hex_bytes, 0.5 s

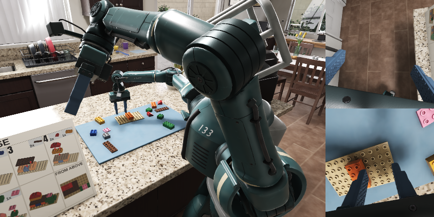R -237 564 1062, 1 100 0, -91 1 -41, 40. L -186 195 382, -32 78 -54, -40 41 82, 110. Base. Camera 646, 0 46 89, 100 -1 0

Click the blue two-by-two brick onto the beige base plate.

A40D317BA7EE800A6091D800800800800800800000800800800
